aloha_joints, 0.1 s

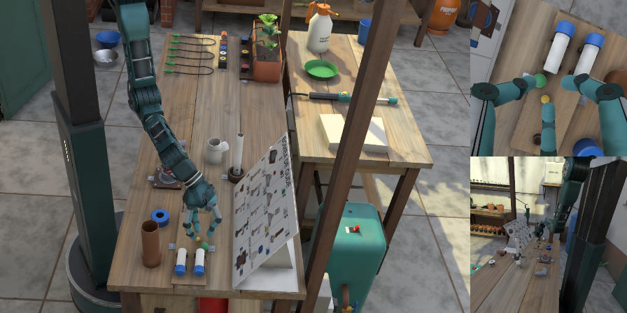R joints 93 13 77 36 -51 104, 85 -498 82, -13 -36 -93, -80 59 -12, 37, tips 0 -27 153, 23 13 153, -23 13 152. Torso joints 792. Base. Camera -384 -1398 1253, 41 64 -65, 87 -48 7
[1.630, 0.233, 1.338, 0.622, -0.892, 1.811, 0.25, 0.000, -0.027, 0.153, 0.023, 0.013, 0.153, -0.023, 0.013, 0.152, 0.792, 0.000, 0.000, 0.000]

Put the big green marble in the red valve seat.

[1.600, 0.335, 1.224, 0.439, -0.853, 2.297, 0.25, 0.000, -0.027, 0.153, 0.023, 0.014, 0.153, -0.023, 0.014, 0.152, 0.792, 0.000, 0.000, 0.000]
